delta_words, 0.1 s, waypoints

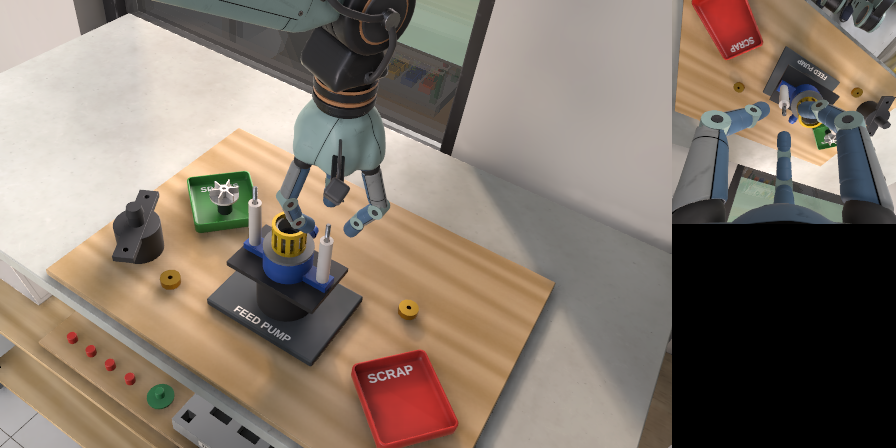R 36 473 486, 0 100 1, -84 0 54, 38, tips 0 -27 147, 24 13 147, -23 14 146. Camera 689, 6 71 70, 100 -9 0

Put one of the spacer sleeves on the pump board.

R right 0 tipaway 0 open 1t500499500i500500499m500500500
